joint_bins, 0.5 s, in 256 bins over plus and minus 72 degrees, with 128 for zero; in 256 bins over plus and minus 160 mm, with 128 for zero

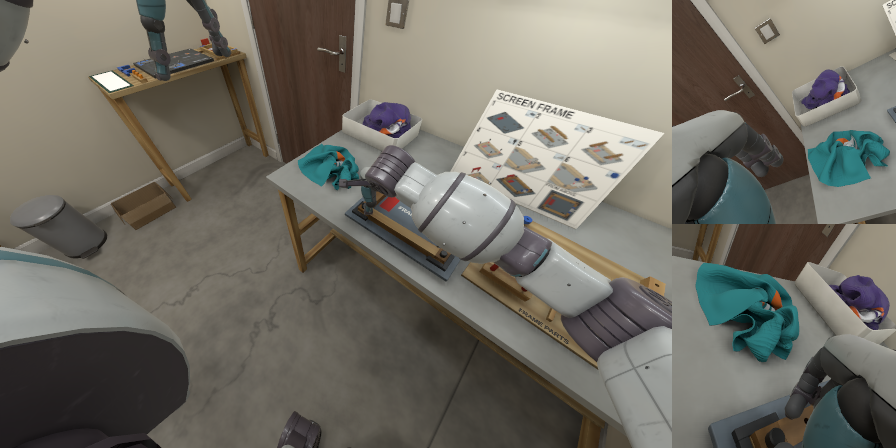R joints 87 16 -77 100 33 -76 55, 699 185 56, 1 1 -100, 90 43 1, 14, tips 24 34 133, 26 82 135, 9 54 88. L joints 37 80 28 119 82 -95 24, 541 517 446, 0 0 -100, -100 0 0, 119, tips 21 13 152, 30 -130 154, 6 -130 154. Torso joints 451. Base. Camera 198 35 601, 55 29 -78, 46 -89 0

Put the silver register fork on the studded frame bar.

129 128 129 129 129 127 128 32 128 125 133 128 132 134 128 129 136 128 128 128 128 128 128 128 255 128 128 128 128 128 128 128 128 128 128 128 128 128
